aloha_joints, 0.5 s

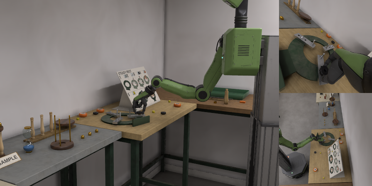R joints 20 5 89 -72 8, 599 -202 40, 0 0 -100, 99 -14 0, 15, tips 11 26 125, 19 69 126, 6 44 69, -10 42 61. Torso joints 816. Base. Camera 377 1797 537, 11 -98 -18, -99 -11 1
[0.354, 0.086, 1.546, -1.261, 0.139, 0.16, 0.011, 0.026, 0.125, 0.019, 0.069, 0.126, 0.006, 0.044, 0.069, -0.010, 0.042, 0.061, 0.816, 0.000, 0.000, 0.000]

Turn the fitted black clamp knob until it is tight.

[0.354, 0.086, 1.547, -1.262, 0.139, 0.24, 0.013, 0.020, 0.124, 0.017, 0.073, 0.125, 0.006, 0.044, 0.069, -0.010, 0.042, 0.060, 0.816, 0.000, 0.000, 0.000]
